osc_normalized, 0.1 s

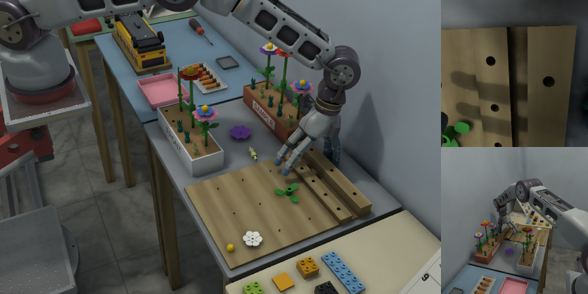R 813 -481 30, -18 1 -98, 98 -1 -18, 126, tips 19 -74 147, 18 74 147, -18 74 147, -18 -74 147. Base. Camera 282 -1105 734, 33 69 -64, 90 -43 0

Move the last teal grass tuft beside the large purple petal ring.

[0.010, 0.012, -0.001, -0.001, 0.000, -0.097, -1.00, 0.000, 0.000, 0.000, 0.000, 0.000, 0.000, 0.000, 0.000, 0.000, 0.000, 0.000, 0.000, 0.000, 0.000, 0.000]
